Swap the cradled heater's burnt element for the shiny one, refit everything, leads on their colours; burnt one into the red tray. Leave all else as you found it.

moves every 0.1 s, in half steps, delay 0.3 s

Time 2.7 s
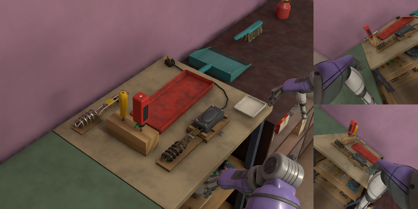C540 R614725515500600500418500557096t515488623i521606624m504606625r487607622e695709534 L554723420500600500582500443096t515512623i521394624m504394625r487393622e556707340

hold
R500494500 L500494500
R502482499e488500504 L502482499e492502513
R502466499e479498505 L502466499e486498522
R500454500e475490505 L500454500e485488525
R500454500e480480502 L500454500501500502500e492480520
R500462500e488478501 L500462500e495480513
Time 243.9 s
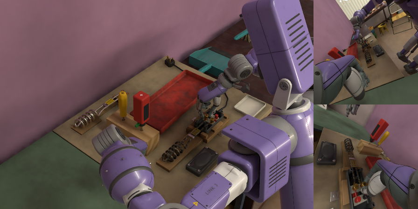C540 R552756542500600500402500480003t515535624i515563625m506543575r490540566e646705573 L490736457500600500451500413000t521456580i517454624m506456575r490460566e512692375

R501500497498392501500t501512496m500500497r500500497e422512500
R504500495498390501500m500500497
R507500493500390500500m500500497r500500497
R508504494502390499500t502508497i502485495m500500497e399498484
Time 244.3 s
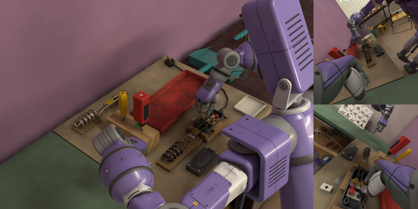C540 R552756543500600501433501426000t516538623i516561625m506544572r490540563e638707574 L490736457500600500451500413000t521456580i517454624m506456575r490460566e512692375

R506502498501408497500t503510496m500500497r500501497e415492483
R507502500501450497500
Rt502513496i503486495m500500497
R506500501t502514495i502487495m500500497r500501499
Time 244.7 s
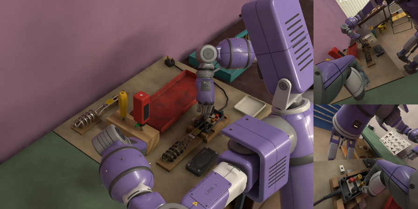C540 R551755542499600499507499400000t514538623i515561625m506544568r490540559e619708572 L490737457500600500451500413000t521456580i517454624m506456575r490460566e512692375

R503496501503500498500
R503494501m500501498
Rr499501499
R504496502
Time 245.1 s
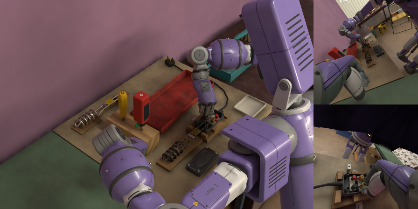C540 R552755542499600499529499404001t514536624i516560625m506544565r490541557e613708570 L490736457500600500451500413000t521456580i517454624m506456575r490460566e512693375

hold
hold
R501502502
R501504502
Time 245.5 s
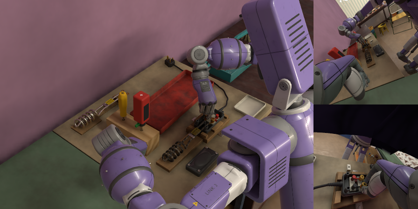C540 R552755542500600499529499404001t514536623i515561625m506545563r490543556e613707570 L490736457500600500451500413000t521456580i517454624m506456575r490460566e512693375

R500506500
R500506500
hold
R503502501
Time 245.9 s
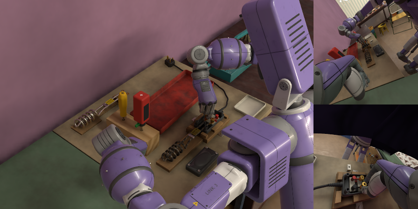C540 R552755542500600500529500404001t514536623i515561625m506545563r489543556e613707570 L490736457500600500451500413000t521456580i517454624m506456575r490460566e512693375

hold
hold
R500500500500516500500t503510497i501489497
R500500500500534500500t501503499i500496499
